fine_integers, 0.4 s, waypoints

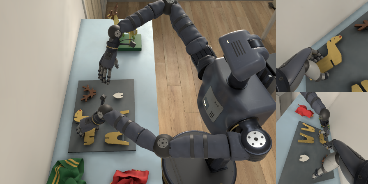R 501 -359 182, -1 1 -100, 62 79 0, 96, tips 15 -12 123, 21 106 124, 4 106 125, -13 107 122, -28 104 102. L 674 -152 23, 0 0 -100, -98 22 0, 52, tips 15 -13 124, 21 -79 125, 4 -81 125, -12 -81 122, -28 -81 109. Base. Camera 571 470 1153, -14 -57 -81, -97 25 0
50076,-35855,18218,-10187,-29610,-86,9600,1497,-1211,12304,2108,10568,12423,397,10634,12531,-1253,10672,12162,-2812,10439,10221,67421,-15160,2334,-19590,24527,49,5153,1530,-1333,12420,2059,-7867,12526,416,-8103,12532,-1230,-8104,12158,-2766,-8100,10915,0,0,0

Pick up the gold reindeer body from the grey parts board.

50076,-35848,18218,-10186,-29610,-85,9600,1492,-1200,12307,2112,10562,12425,393,10631,12533,-1256,10666,12164,-2814,10435,10224,67436,-15146,2356,-19595,24524,47,4699,1528,-1320,12426,2060,-7818,12533,418,-7301,12535,-1229,-7295,12161,-2767,-7236,10909,0,1,1
